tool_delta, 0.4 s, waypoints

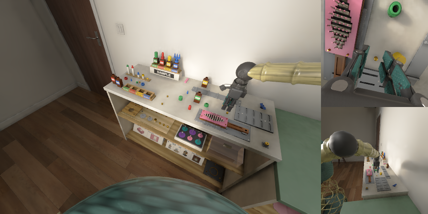R 407 524 528, 0 100 0, 49 0 87, 34. Base. Head 10 45. Camera 593, 0 71 70, 100 0 0

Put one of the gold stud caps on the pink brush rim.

R495511509499500500500 B500500500
